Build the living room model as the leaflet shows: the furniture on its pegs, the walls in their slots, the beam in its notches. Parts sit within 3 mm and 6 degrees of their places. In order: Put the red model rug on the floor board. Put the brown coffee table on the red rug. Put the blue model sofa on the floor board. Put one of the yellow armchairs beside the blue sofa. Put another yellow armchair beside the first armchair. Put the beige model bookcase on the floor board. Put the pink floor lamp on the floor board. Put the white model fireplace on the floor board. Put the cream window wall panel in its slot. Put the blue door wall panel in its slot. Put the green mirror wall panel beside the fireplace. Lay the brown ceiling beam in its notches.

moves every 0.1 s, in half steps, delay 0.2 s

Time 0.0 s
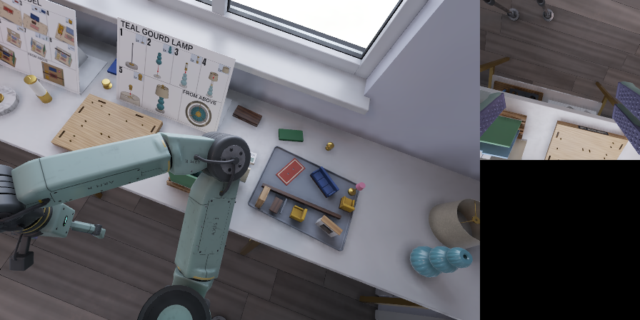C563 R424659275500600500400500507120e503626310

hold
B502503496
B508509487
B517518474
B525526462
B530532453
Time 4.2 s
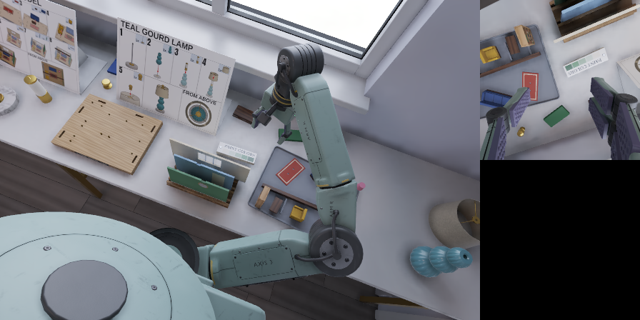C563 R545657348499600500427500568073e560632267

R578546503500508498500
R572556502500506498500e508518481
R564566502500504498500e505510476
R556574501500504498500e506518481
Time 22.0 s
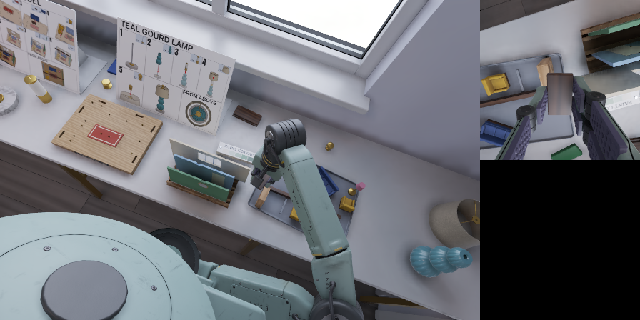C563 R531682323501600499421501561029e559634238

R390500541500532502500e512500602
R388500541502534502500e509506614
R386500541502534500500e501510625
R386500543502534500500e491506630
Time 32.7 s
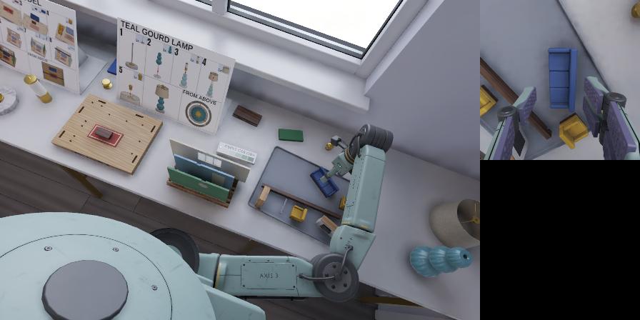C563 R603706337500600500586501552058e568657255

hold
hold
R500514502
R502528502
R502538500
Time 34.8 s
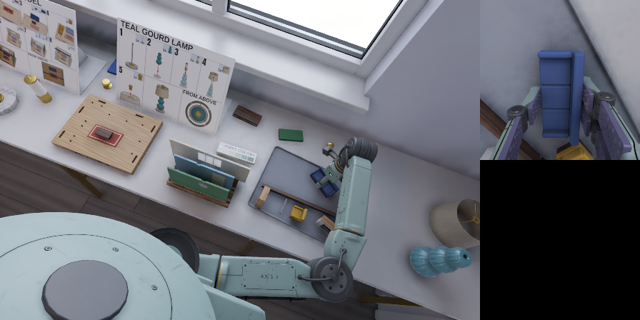C563 R603721337500600500585500553044e569664254

hold
hold
R496478502
R487456505
R465444510
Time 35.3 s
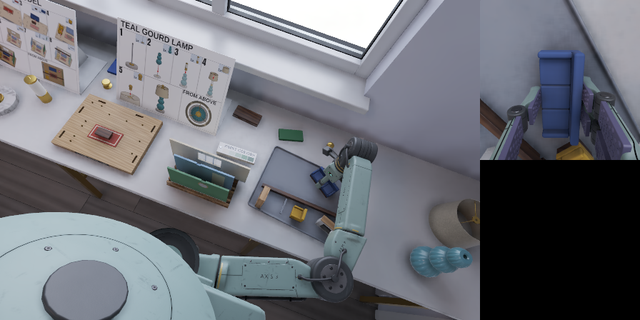C563 R603719337500600500585500553043e568663254

R442446515500498500500
R417458522500496500500
R400468526500492500500
R388478531500490502500
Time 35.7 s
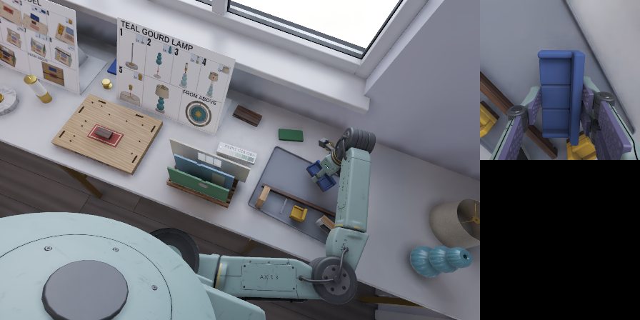C563 R592709340501600500584499553043e568658253

R385484533500490502500
R385492533500490502500
R383496533500488502500
R388500531500488502500e501504540
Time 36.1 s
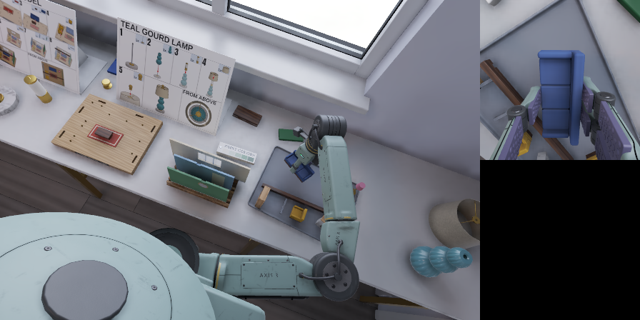C563 R568705347501600500580499559043e568655257

R386500531500488502500
R384500531500488502500
R388500531500488500500
R388500531500486500500
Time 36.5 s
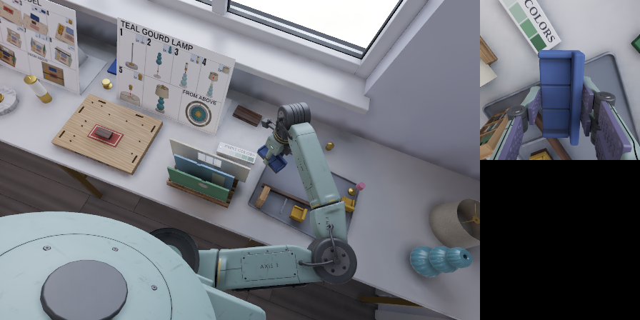C563 R542705354501600500574500567043e567654266

R385500533500486502500
R386500531500486502500
R386500531500486502500
R386500531500484500500
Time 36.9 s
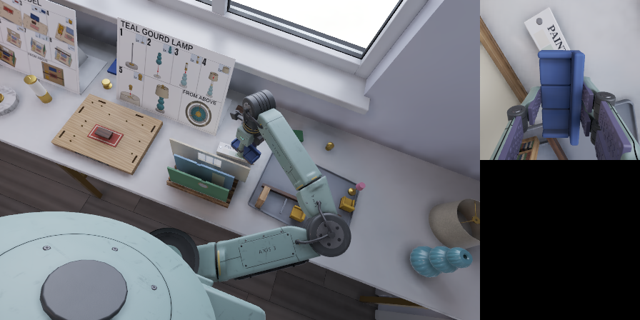C563 R522705359501600500568500573043e565652281

R388500531500486500500
R383500533502486502500
R388500531502486502500
R386500531500486502500
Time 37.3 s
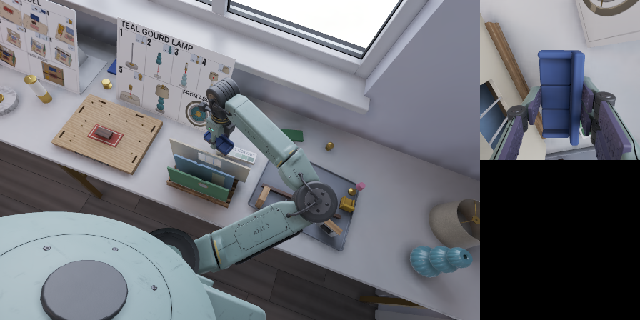C563 R498705366501600500560500580043e557650299

R390500531500486500500
R388498531500486500500
R388498531502486500500
R388500531502488502500
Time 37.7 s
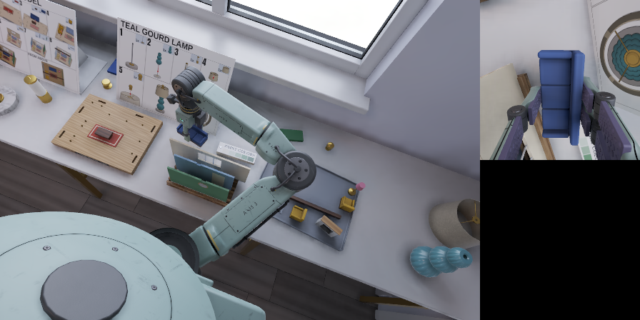C563 R474705373501600499552500586043e544648317

R388500531502488502500
R388500531500488500500e414508566
R388500531502488500500
R386500531502488500500
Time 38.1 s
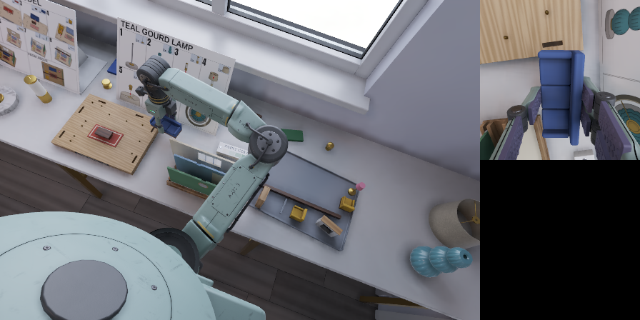C563 R451705379500600499544500590043e527648332

R386500531502490500500
R388502531502492500500
R390504531502492502500
R402506529502492502500
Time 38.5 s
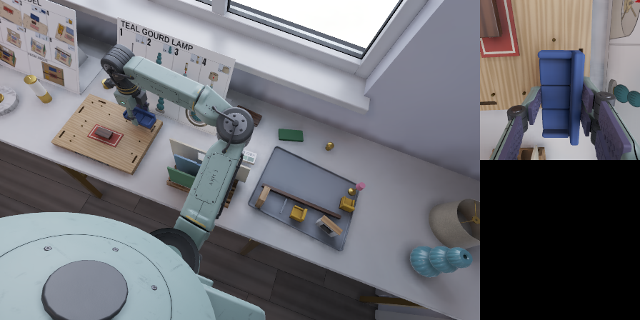C563 R427706385501600499537500593043e506649343

R417510524
R450520514
R479526508
R498524504
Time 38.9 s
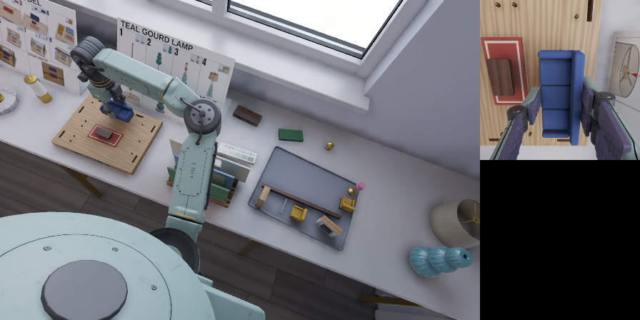C563 R410708390501600500534500594043e489651347

R502514502
hold
hold
hold
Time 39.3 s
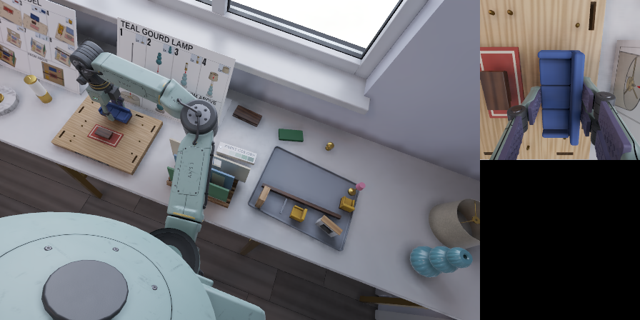C563 R409711390500600500534500594043e489653347

R502504498
R502510498
R502514498
R500514500
R500512500
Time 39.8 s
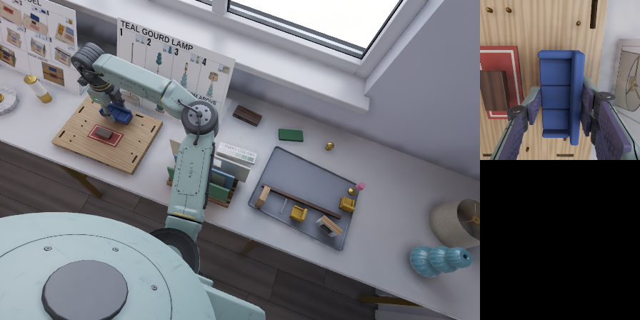C563 R410713390500600500534500594043e489654348

R500510500
R500514500
R500518500
hold
hold
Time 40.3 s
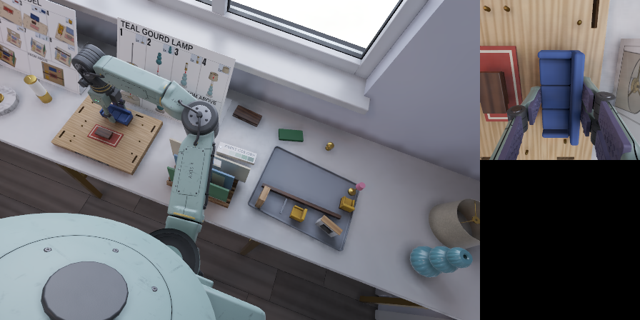C563 R410714390500600501534499594043e489654348

R500510500
R500500500
R500490500
R500482500
R500482500500498500500
hold
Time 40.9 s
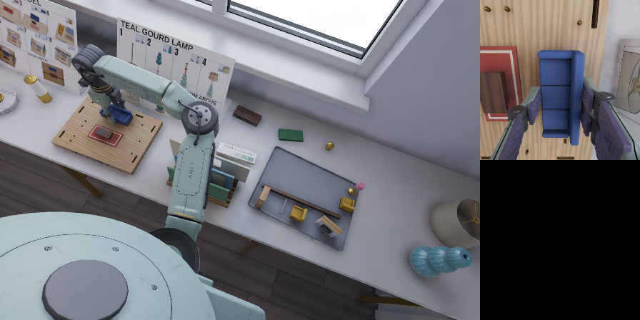C563 R410713390500600500534500594043e489653347

hold
hold
R500506502500502500500
R500512502
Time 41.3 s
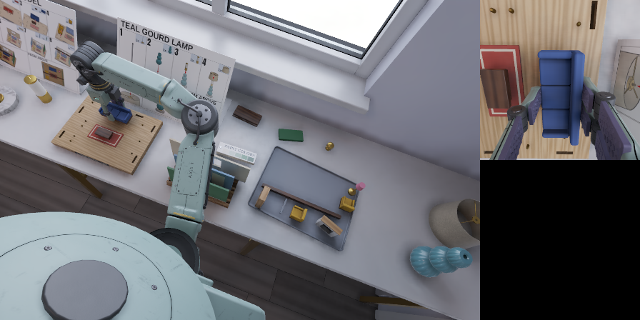C563 R410711390500600500533500594043e489653347

R500514502
R500514500
R500512500
R500510500
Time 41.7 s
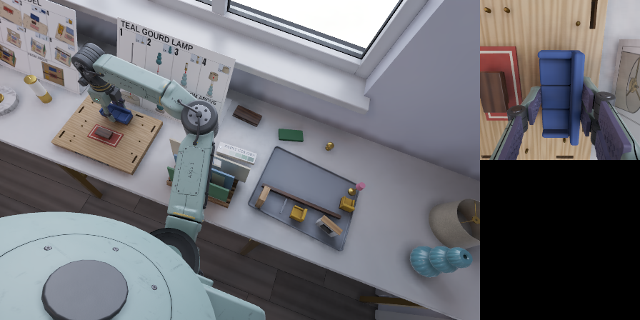C563 R409714390500600500534500594043e489654348

R500510500
R500508500
R500506500
hold
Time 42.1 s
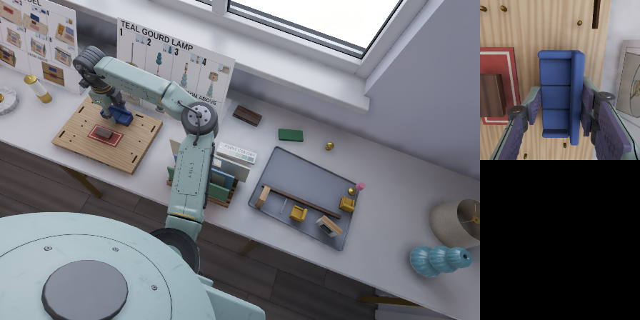C563 R409716390500600500534500594043e489655348

hold
R500506500500500500510
hold
hold
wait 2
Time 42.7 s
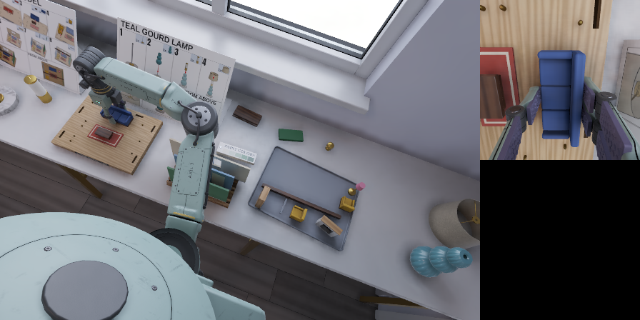C563 R409716390500600500534500594052e489655348

hold
R502476500
R504452498
R517434494
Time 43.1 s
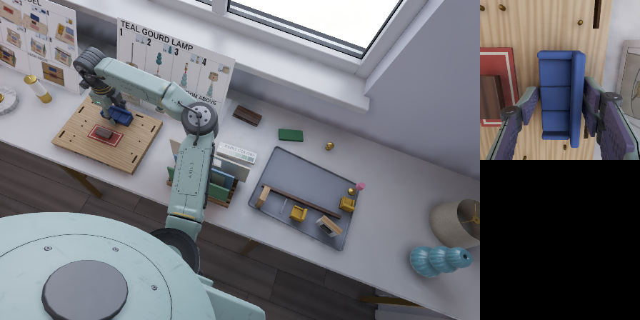C563 R409715390500600500534500594054e489655348

R534432488500500500497
R559440481
R578450473
R594466469
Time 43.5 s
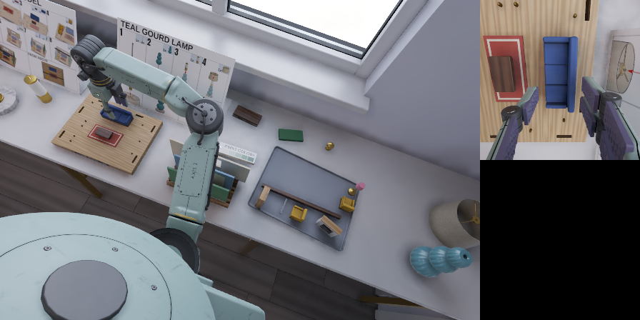C563 R416702388500600501534499594051e496648345

R605476464
R609486463
R611490461
R609496463
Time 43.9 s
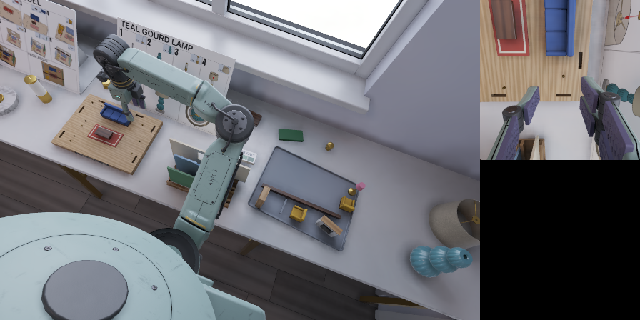C563 R437696381500600501534499594050e516644337

R611498461498502500500e594510441
R609500463
R609502463
R609502463
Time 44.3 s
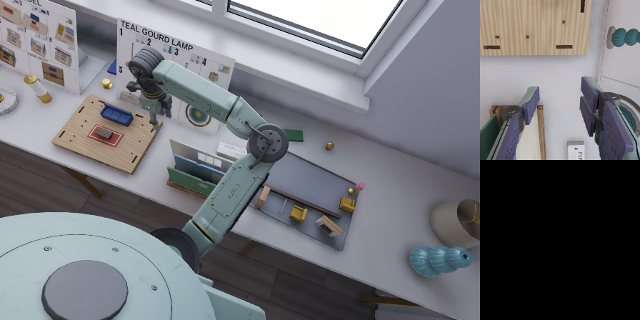C563 R459695373499600501535499594051e536645325

R609502463
R611500463
R611500463498502498500
R611500461
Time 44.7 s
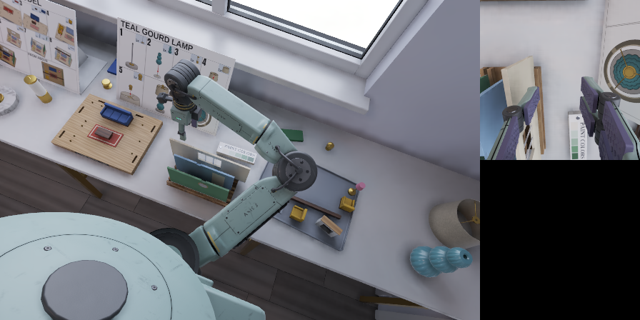C563 R482695365499600501534499594051e551648308

R607500462
R609500463e538490400
R609502463e530486401
R609500463e525496404
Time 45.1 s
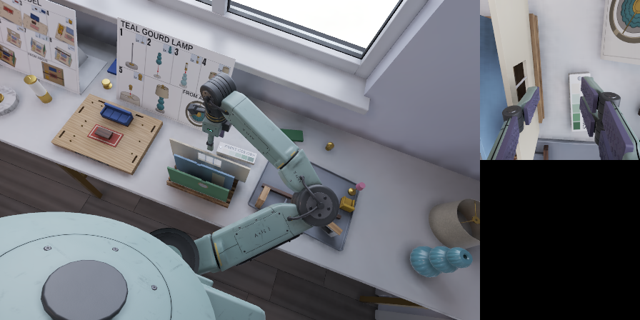C563 R505695357500600501535500594051e562649288

R609500463500502500500e522516412
R607500464e512498413
R611500463e504482412
R611500461
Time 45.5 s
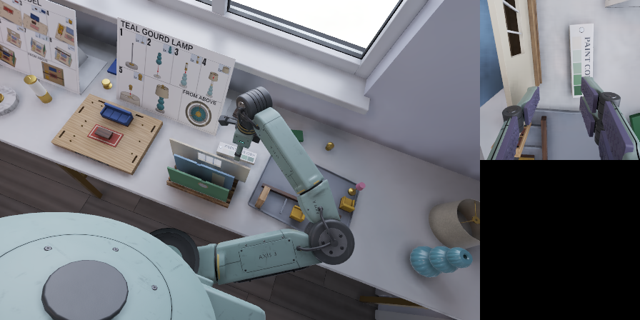C563 R527695349500600501536500593051e566650269

R609500463
R607500462
R609500463
R607500462e493492453
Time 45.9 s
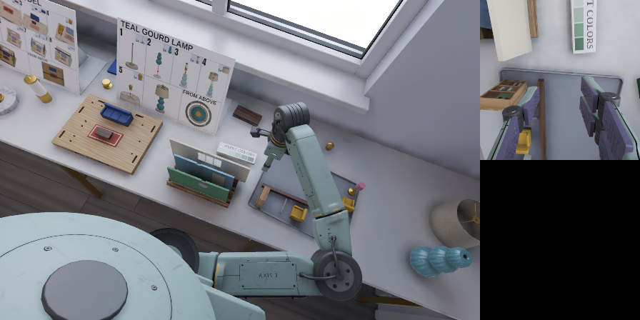C563 R550695341499600500536500593051e567650254

R609500463498502498500e489474456
R611498463e490482463
R611500463500502498500e495500473
R609502463
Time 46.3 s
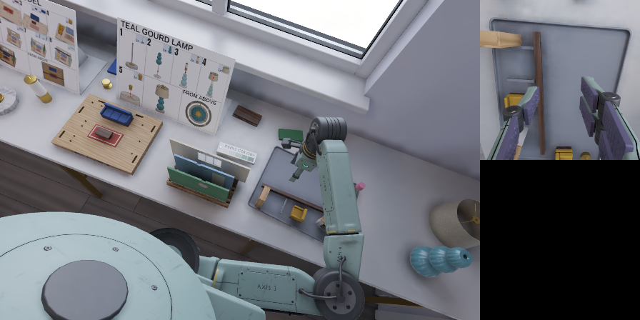C563 R573695333500600500537500593051e565648245

R607502462
R607504462
R611508463
R609514465
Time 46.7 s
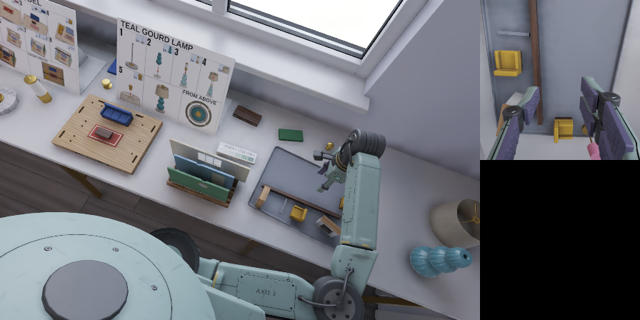C563 R596695326500600500537500593051e565650242

R603520466
R588530470
R571540478
R540546489
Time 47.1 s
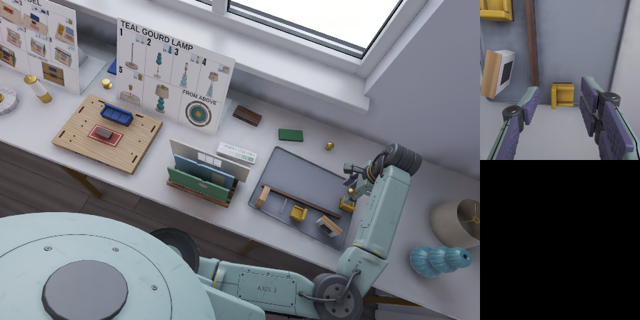C563 R617699318499600500537500593051e566653245

R514544498
R502530502
hold
R500500502
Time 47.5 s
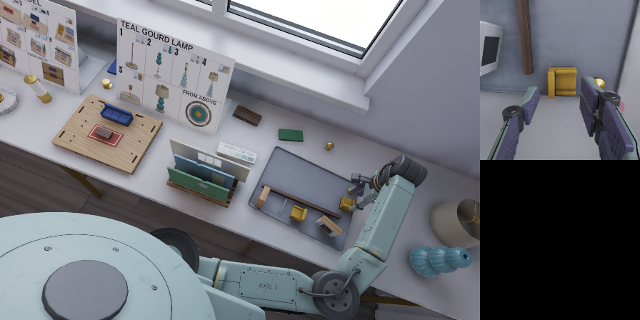C563 R622708316500600500537500593051e567657246

hold
R500502500
R502514502500502500500
R502526504
R502536504
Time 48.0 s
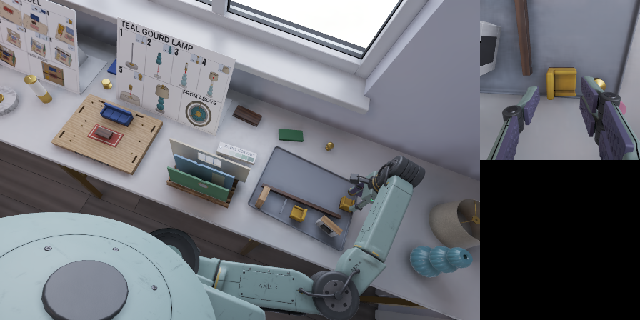C563 R622708316500600500537500593051e567658246

R500538502
R500540500
R500536500502500500500
R500528500
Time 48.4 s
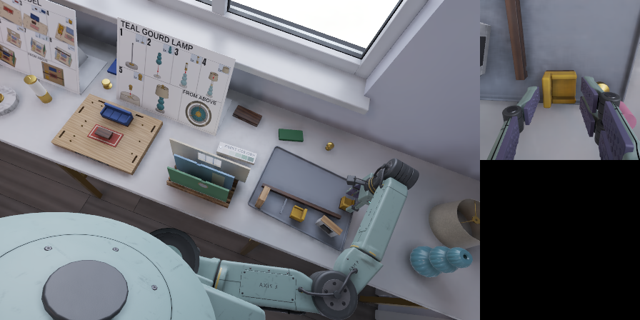C563 R622715317500600500538500593051e567661246

R500516500
R500508500
hold
hold
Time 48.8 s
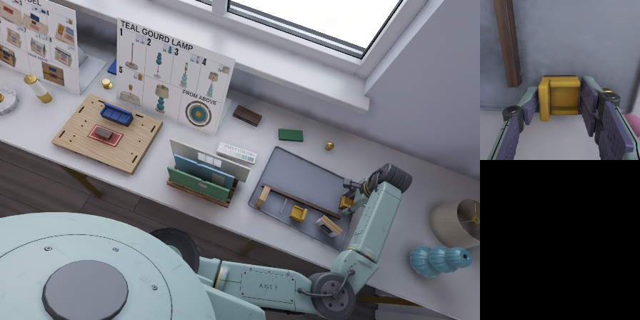C563 R622720317500600500538500593051e568664245

R500500500500500500485
hold
hold
hold
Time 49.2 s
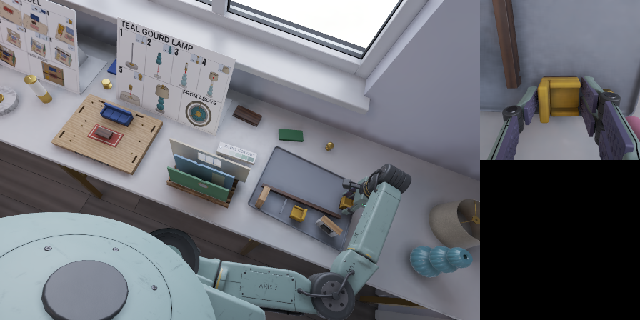C563 R622721317500600500538500593047e568664245

hold
hold
hold
R500500500500500500490
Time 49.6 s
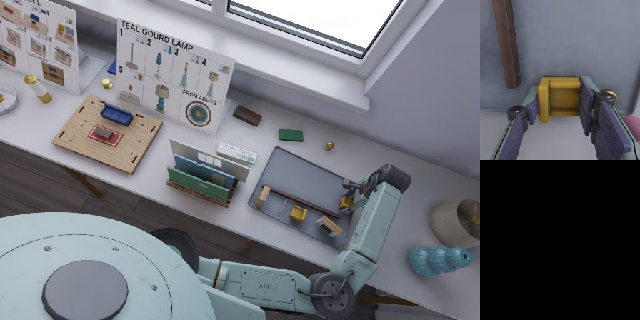C563 R622721317500600501538500593043e568664245

hold
hold
hold
hold
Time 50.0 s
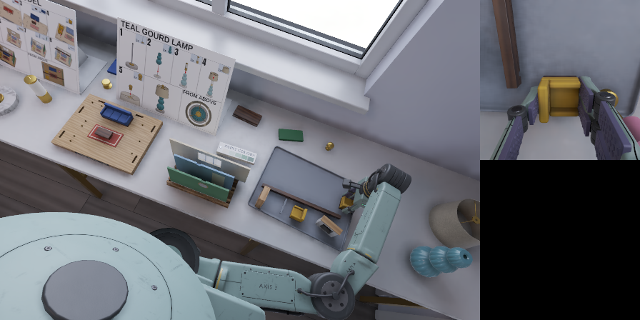C563 R622721317500600501538499593043e568664245

R500474502
R496446502
R490418503
R479406504
R467408508
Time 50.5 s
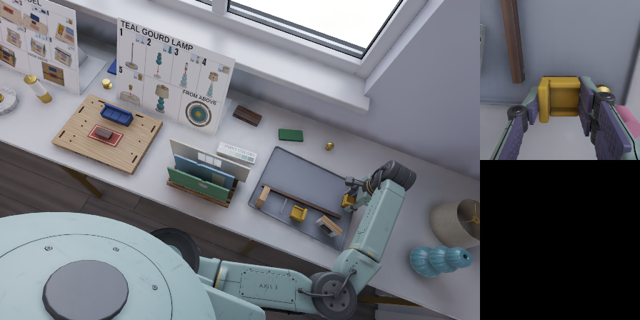C563 R621711317500600501538499593043e567659245

R454414513500502500500
R438426517498506502500
R425438519498510502500
R408448525500514502500
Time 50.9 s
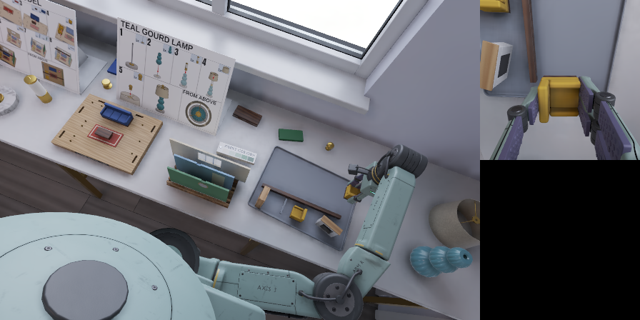C563 R612693320501600500540499592043e565649244

R398460526500516502500
R392474530500516502500
R386484531500518502500
R383494533500520502500
